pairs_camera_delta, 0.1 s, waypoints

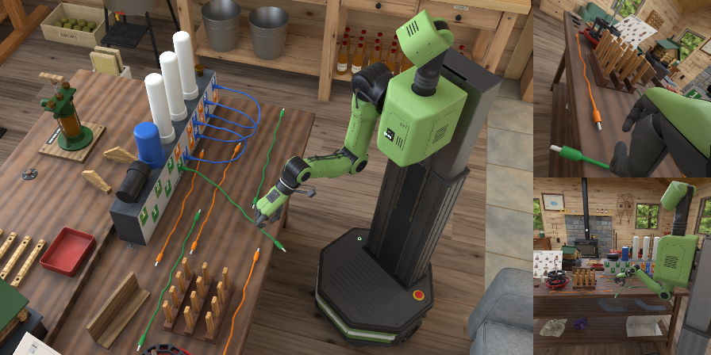R 3 158 1790, -13 71 69, -79 34 -50, 9, tips 18 30 106, 18 64 108, 7 43 74, -10 40 66. Base. Camera 2345, 0 -65 -76

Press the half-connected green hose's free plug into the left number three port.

position x=+14 y=+23 z=+9 rotation rx=+2.8 ry=-3.5 rz=-3.9 grip=+1 thumb thumb_x=+0 thumb_y=+0 thumb_z=+0 index index_x=+0 index_y=+0 index_z=+0 middle middle_x=+0 middle_y=+0 middle_z=+0 ring ring_x=+0 ring_y=+0 ring_z=+0 | base forward=+0 left=+0 turn_left=+0.0
